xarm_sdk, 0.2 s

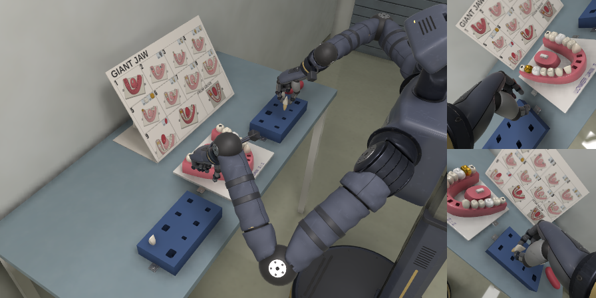R 479 -127 159, 0 0 -100, 98 22 0, 5, tips 15 33 124, 16 60 125, 7 45 63, -10 42 56, -22 41 51. L 512 290 129, 0 0 -100, -93 38 0, 15, tips 15 -25 124, 15 -68 126, 6 -43 74, -10 -40 66, -22 -39 59. Base. Camera 14 994 1020, 40 -62 -68, -84 -55 1
right.set_servo_cartesian([478.8, -127.4, 159.0, 179.9, 0.2, 102.6])
right.set_gripper_position(43)
right.move_thumb(15.1, 32.5, 124.0)
right.move_index(16.1, 59.8, 125.2)
right.move_middle(6.7, 44.9, 63.0)
right.move_ring(-9.8, 42.1, 55.9)
right.move_little(-21.8, 41.2, 51.0)
left.set_servo_cartesian([512.0, 290.2, 128.9, 179.9, -0.3, -112.1])
left.set_gripper_position(136)
left.move_thumb(15.0, -25.2, 124.4)
left.move_index(14.7, -68.0, 125.9)
left.move_middle(6.3, -43.1, 73.6)
left.move_ring(-10.2, -39.9, 66.2)
left.move_little(-21.9, -39.5, 58.8)
base.move(0.0, 0.0, 0.0)

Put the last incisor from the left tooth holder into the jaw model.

right.set_servo_cartesian([470.5, -70.6, 155.9, 180.1, -0.3, 109.1])
right.set_gripper_position(0)
right.move_thumb(16.2, 46.0, 120.0)
right.move_index(17.6, 47.6, 121.4)
right.move_middle(6.7, 44.9, 62.8)
right.move_ring(-9.9, 42.2, 55.6)
right.move_little(-21.2, 40.4, 51.6)
left.set_servo_cartesian([519.7, 346.5, 123.8, 180.2, 0.1, -106.6])
left.set_gripper_position(138)
left.move_thumb(14.8, -25.1, 124.4)
left.move_index(14.5, -67.6, 125.8)
left.move_middle(6.1, -43.6, 73.3)
left.move_ring(-10.2, -39.9, 66.1)
left.move_little(-21.7, -39.3, 59.0)
base.move(-0.1, 0.0, 0.0)
